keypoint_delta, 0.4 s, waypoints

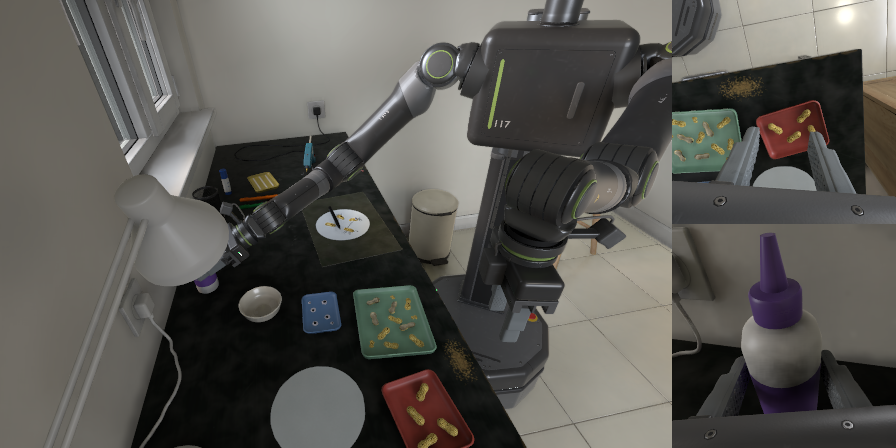R -366 561 644, -83 39 -41, -44 0 90, 62. L 215 397 325, 0 100 0, -9 0 -100, 44. Camera 632, -3 57 82, 100 5 0

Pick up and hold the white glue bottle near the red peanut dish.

R499500500496500511506500490 L500500500
